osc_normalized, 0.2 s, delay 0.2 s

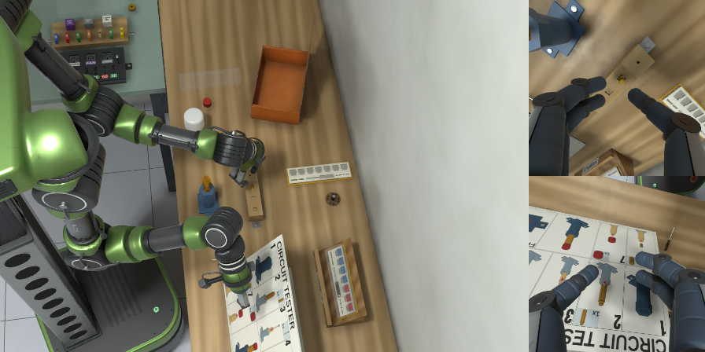R 321 -431 1097, 0 0 -100, 5 100 0, 42, tips 0 -30 145, 12 29 147, -12 29 146. L 518 -113 970, -2 -1 -100, 96 29 -2, 25, tips 0 22 146, 12 -20 147, -12 -20 147. Camera 96 -885 2705, 24 38 -89, 89 -46 4

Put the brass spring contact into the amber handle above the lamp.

[0.000, 0.000, 0.000, 0.000, 0.000, 0.000, 0.34, 0.000, 0.000, 0.000, 0.000, 0.000, 0.000, 0.000, 0.000, 0.000, 0.008, -0.005, -0.101, 0.000, 0.000, 0.000, 0.60, 0.000, 0.000, 0.000, 0.000, 0.000, 0.000, 0.000, 0.000, 0.000]
